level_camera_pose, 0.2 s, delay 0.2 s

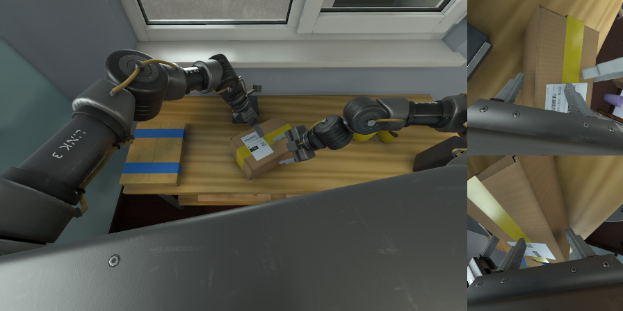R 171 580 319, -50 85 19, 32 38 -87, 76. L 91 580 420, 50 84 -18, 32 -38 -87, 76. Base. Camera 691, 0 89 46, 100 0 0
R543645330450585519532538413076 L523645355550584482532462413076 B500500500

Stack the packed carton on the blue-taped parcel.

R540646334 L525646351
